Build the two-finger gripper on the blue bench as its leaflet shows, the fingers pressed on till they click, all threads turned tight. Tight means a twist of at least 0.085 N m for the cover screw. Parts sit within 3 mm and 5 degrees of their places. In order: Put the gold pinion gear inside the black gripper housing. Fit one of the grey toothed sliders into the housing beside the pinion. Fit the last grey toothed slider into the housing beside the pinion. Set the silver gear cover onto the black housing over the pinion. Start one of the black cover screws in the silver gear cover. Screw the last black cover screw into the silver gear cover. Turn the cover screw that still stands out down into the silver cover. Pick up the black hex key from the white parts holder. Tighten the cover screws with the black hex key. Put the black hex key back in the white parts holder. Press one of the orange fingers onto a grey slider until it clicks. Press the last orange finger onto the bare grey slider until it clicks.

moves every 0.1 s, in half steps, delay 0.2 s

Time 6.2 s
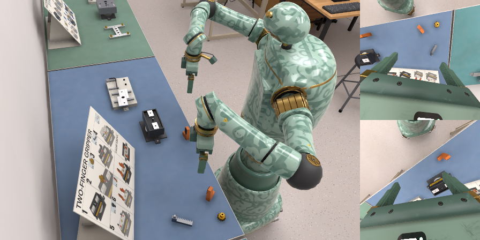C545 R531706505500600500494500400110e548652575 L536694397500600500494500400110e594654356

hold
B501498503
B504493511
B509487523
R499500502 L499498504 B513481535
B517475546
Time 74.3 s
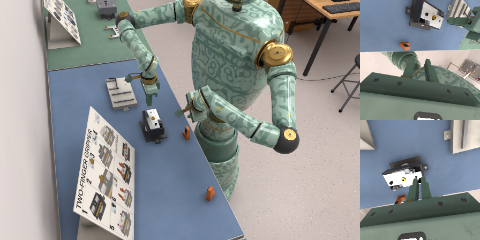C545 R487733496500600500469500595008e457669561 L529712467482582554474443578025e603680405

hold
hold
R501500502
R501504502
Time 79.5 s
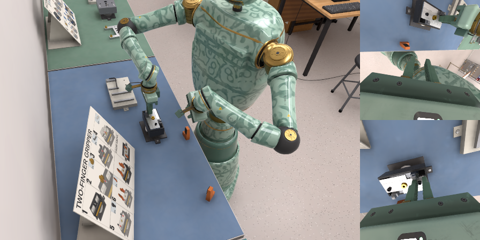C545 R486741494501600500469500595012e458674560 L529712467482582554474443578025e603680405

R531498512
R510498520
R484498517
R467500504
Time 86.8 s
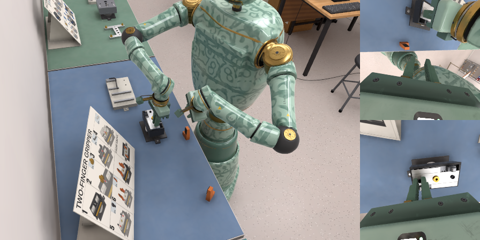C545 R495740474489599501457495590008e466672536 L529712468482582554474443578025e603680405

R499498498498500489500
hold
hold
hold
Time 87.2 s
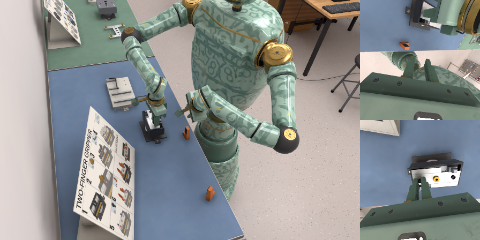C545 R495740474500600501456500590008e465674539 L529712468482582554474443578025e603680405

R499500498500502500500
R499500498500512500500
R499500498500526500500
R499500498498534501500
R499500498498534501500
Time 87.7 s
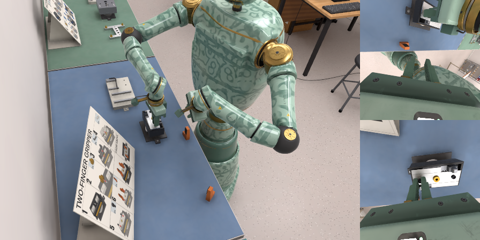C545 R495740474501600500459500591008e465674539 L529712468482582554474443578025e603680405

R499500498500534500500
R499500498500534500500
R499500498500534500500
R499500498498532501500
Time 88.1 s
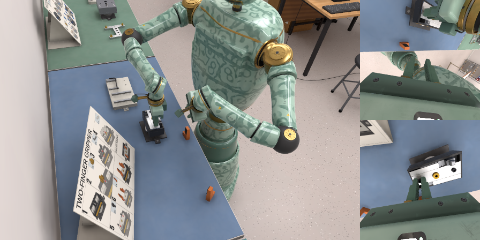C545 R495741474501600500482500598008e466676540 L529712468482582554474443578025e603680405

R499500498498522501500
hold
hold
hold
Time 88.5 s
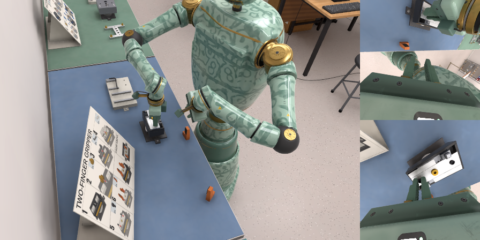C545 R495741474501600500503500600008e466678540 L529712468482582554474443578025e603680405

R499498498
hold
hold
R499500498
R500504500
R500506500
R500500500500500500500
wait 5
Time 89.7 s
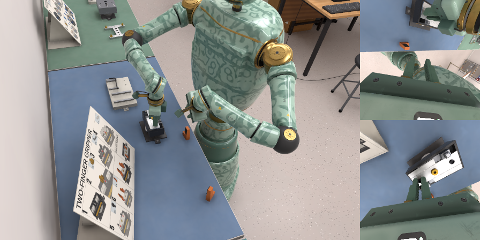C545 R495741474501600500504500600008e466678540 L529712468482582554474443578025e603680405

hold
R499496498
R499494498501500502500
R500500500500500500500
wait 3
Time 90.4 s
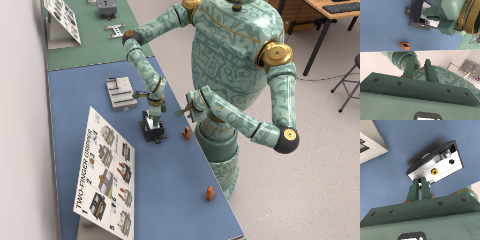C545 R495741474501600500504500600008e466678540 L529712468482582554474443578025e603680405

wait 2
R500500500500500500510
R499500498499500503504
hold
R503498501500500500500
R501498502500498500500
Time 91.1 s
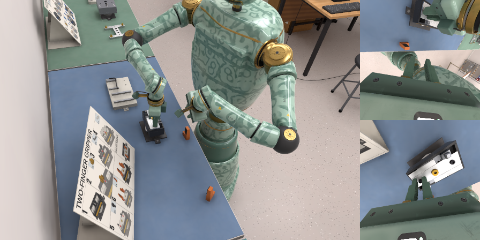C545 R494741474500600500504500600012e466678540 L529712467482582554474443578025e603680405

R501498502500472500500
R500500500501436502500
R500498500501438502500
R500500500500468500500
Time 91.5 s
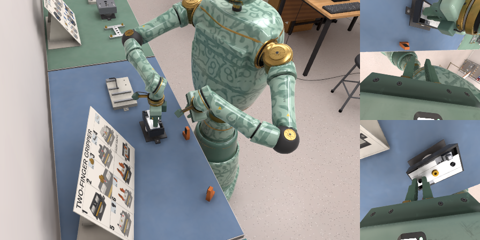C545 R495741474500600500490500600012e466677540 L529712467482582554474443578025e603680405

hold
R501500502
hold
R504502502
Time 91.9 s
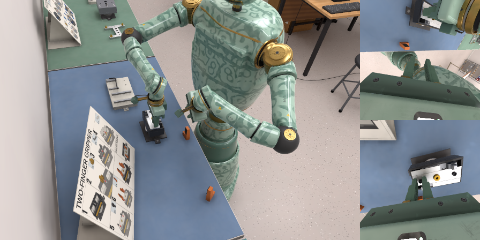C545 R494741474500600500469500595012e465675539 L529712468482582554474443578025e603680405

R508504505
R506504510
R501502513
R486500508
R471500502
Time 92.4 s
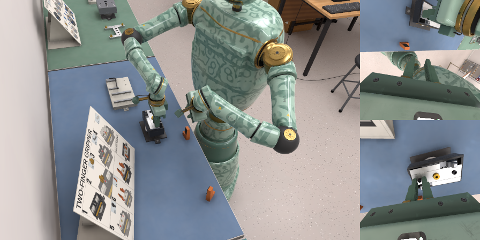C545 R495741475500600500469500595012e465675540 L529712467482582554474443578025e603680405

R471500492
R492500484
R518500487
R534498498
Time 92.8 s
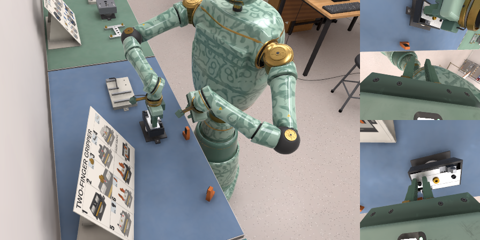C545 R492741474500600500469500595013e465675540 L530712467482582554474443578025e603680405

R531498512
R510498520
R483498515
R466500502
